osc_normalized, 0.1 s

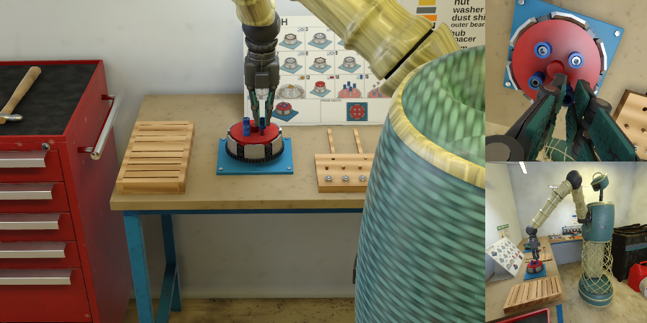R 559 -675 132, 0 1 -100, -95 -31 0, 12. Base. Camera 103 688 895, 30 -80 -53, -94 -34 -3

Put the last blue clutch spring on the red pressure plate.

[0.000, 0.000, -0.003, 0.000, 0.000, 0.000, 1.00, 0.000, 0.000, 0.000]
